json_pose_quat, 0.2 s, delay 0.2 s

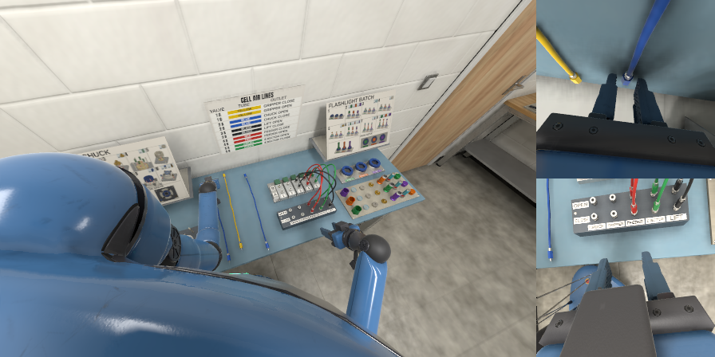R 415 -108 1034, 41 41 -82, 71 -71 0, 45. L 504 540 881, 54 46 -71, -64 76 1, 26. Base. Head 22 55. Camera 98 27 1733, 53 21 -82, 37 -93 0
{"right": {"position": [0.415, -0.108, 1.034], "rotation": [0.118, -0.881, -0.363, -0.280], "gripper": 0.045}, "left": {"position": [0.504, 0.540, 0.881], "rotation": [0.357, -0.316, 0.869, 0.135], "gripper": 0.026}, "base": [0.000, 0.000, 0.000], "head": [0.383, 0.959]}

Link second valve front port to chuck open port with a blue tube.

{"left": {"position": [0.503, 0.540, 0.879], "rotation": [0.357, -0.316, 0.869, 0.134], "gripper": 0.000}, "head": [0.382, 0.959]}
